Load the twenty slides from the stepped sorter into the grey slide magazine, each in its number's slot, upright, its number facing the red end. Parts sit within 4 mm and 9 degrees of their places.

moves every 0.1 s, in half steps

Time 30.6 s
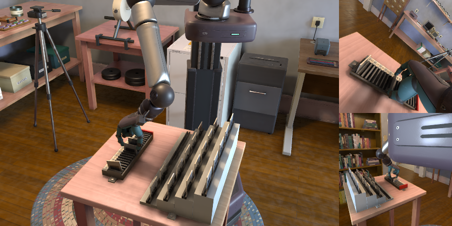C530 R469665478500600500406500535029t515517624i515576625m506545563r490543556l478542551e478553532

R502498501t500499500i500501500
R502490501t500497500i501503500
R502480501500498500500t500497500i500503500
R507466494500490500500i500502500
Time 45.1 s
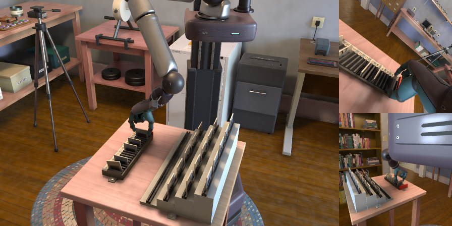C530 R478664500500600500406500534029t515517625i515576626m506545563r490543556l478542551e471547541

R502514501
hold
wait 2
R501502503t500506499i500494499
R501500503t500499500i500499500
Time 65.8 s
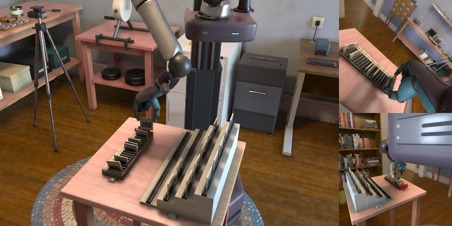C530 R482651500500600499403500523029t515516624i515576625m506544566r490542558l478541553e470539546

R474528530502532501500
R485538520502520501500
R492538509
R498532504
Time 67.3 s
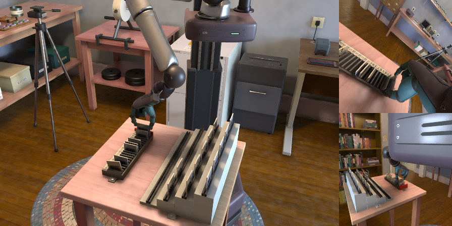C530 R479660503500600500406500534029t515517625i515576625m506545563r490543556l478542551e469547546

R501516503
R501516503
R501516503
R501516503
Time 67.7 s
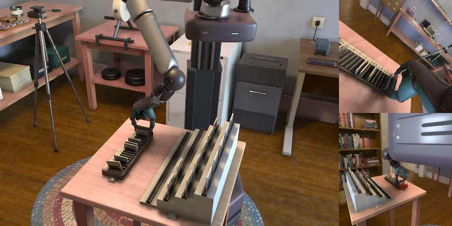C530 R479662503500600500406500534029t515517625i515576625m506545563r490543556l478542551e469549546

R501516503
R502514501
R502510501
hold
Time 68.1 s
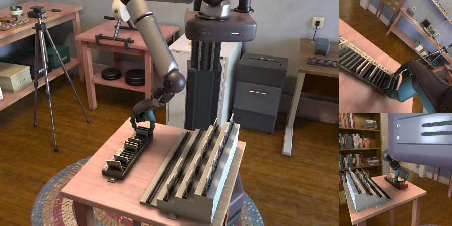C530 R479665503500600500406500534029t515517625i515576625m506545563r490543556l478542551e469551545

hold
Rt501509499i501491499
R502498501t500504500i500497500
R502490501t500499500i500501500
R503476497500498500500t500497500i500503500e496482509
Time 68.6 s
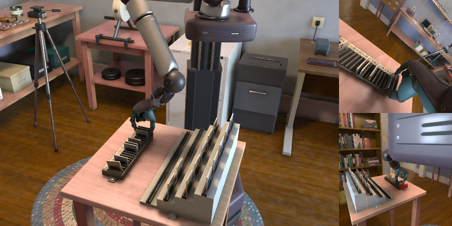C530 R479664503500600500406500534031t515515625i515578625m506545563r490543556l478542551e469550545

R512458483500486500500t500497500i500503500
R522442464500472500500
R536432437500450500500t500498500m500499503r500499502l500499502
R550432413500434500500t500499500m500499506r500497504l500499503
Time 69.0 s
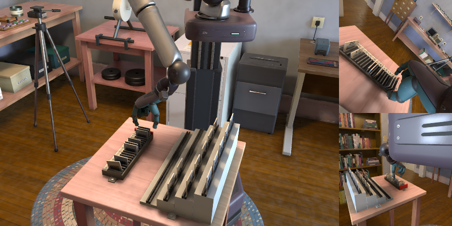C530 R483654496500600500401500515034t515513625i515580625m506544564r490542557l478542552e470544544

R561444391500418500500m500500507r500498506l501498505e532448466
R569460379500408500500m500500506r500499504l500499503e529464467
R571478374498402499500t500501500m500500505
R572490372497402501500m500499504r500500502l500500502
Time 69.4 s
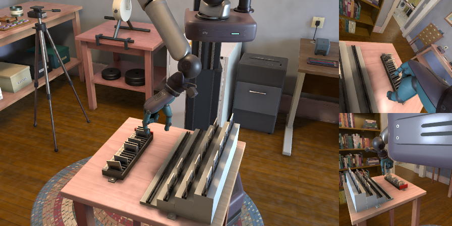C530 R494647475500600501408501462034t515513625i515580625m506544572r490540562l478540556e476537538

R570498377497404501500
R567500383497410501500r500500502e523500471
R557500396498418499500r500500502l500500501
R552500409498428499500r500500502
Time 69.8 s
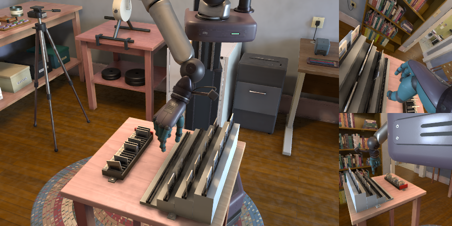C530 R506647455500600500440500420033t515513625i515580625m506543574r490540565l478540558e481537532

R541502424498442499500
R532502440498454499500l501499502
R522506459498468499500e509506489
R514508478498480499500l501499501
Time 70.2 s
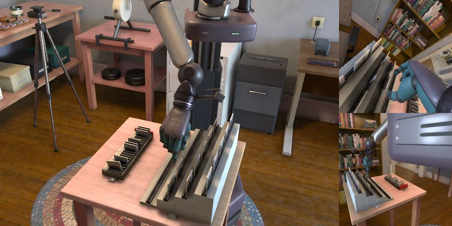C530 R511647445500600500463500407033t515513625i515580625m506543574r490540566l479539560e484537528

R507510490
R503510497
hold
R499504502500500500500
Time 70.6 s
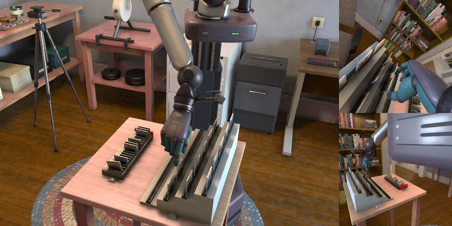C530 R512648444500600500465500406033t515513625i515580625m506543574r490540566l479539560e484539527

R499502502
hold
hold
hold
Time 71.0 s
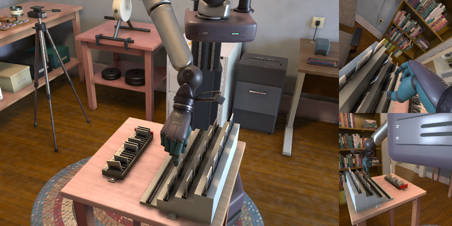C530 R511649444500600500465500406033t515513625i515580625m506543574r490540566l479539560e484539527

hold
hold
R501510503
R501520503
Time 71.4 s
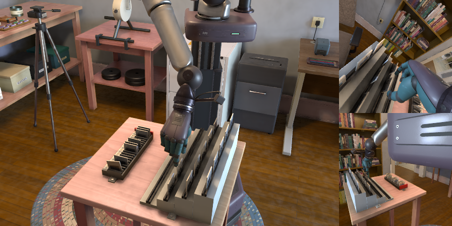C530 R511649444500600500465500406033t515513625i515580625m506543574r490540566l479539560e484539527

R501532503
R499538502
R501534503
R501524503t500505500i500495500
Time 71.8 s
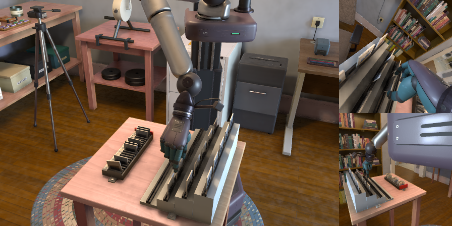C530 R511655444500600500465500406033t515513625i515580625m506543574r490540566l479539560e484543526

R501512503
Rt500505500i500495500
Rt500502500i500498500
R501500503t500506499i500493499m500501498r500500498l500501498
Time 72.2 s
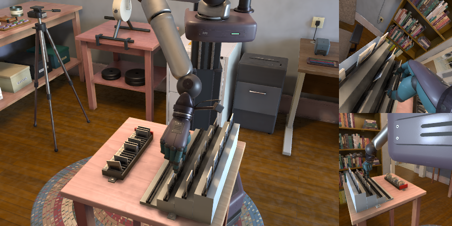C530 R511656444500600500465500406030t515516625i515577626m506543574r490540566l479539560e484544526

R499492502m500500497r500500497l500500497
R496482505500504500500t500507499i500492499m500500497e494486508
R480472511500520500500i501493499m500500497r500500497l500500498
R459470520500540500500m500500497r500500497l501501498
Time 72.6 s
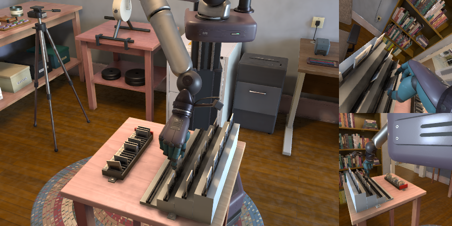C530 R509652445500600500459500409029t515516625i515576625m506544570r490540562l479539556e484543527

R435476531500564500500m500500497l501501498
R416488540500582500500m500500497r500501498l500501498e491492511
R400496546500596500500e489506511
R390500549500606500500e491514507
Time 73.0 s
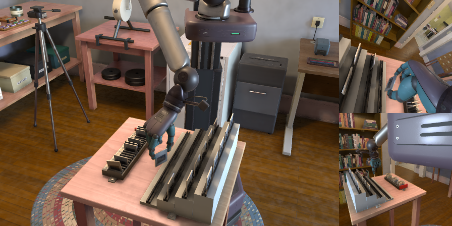C530 R495650451501600500421500439029t515516625i515576625m506544567r491541560l479541554e482541529

R387500552500608500500m500501499r499501498l500500499e491520505
R391500552502606501500e495520502
R399502548502598501500e495524502
R410502542502590501500e496530500
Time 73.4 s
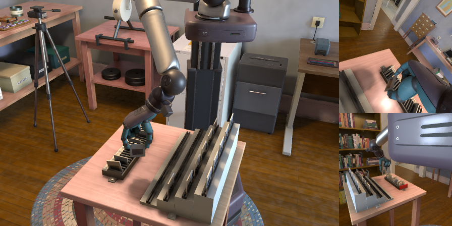C530 R476650459500600499400500496029t515516625i515576625m506544566r490542558l478541553e480545530

R424504535502576501500
R439510531502560501500
R456524522500542500500
R472536514499528502500
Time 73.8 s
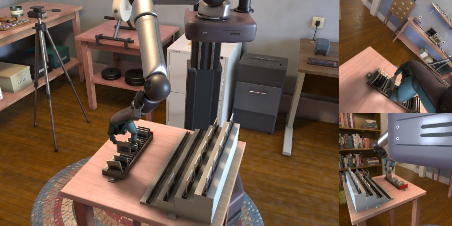C530 R465652464501600500405501530029t515516625i515576625m506544566r490542558l478541553e480551530

R485540509
R496536505
R501524503500502500500
hold
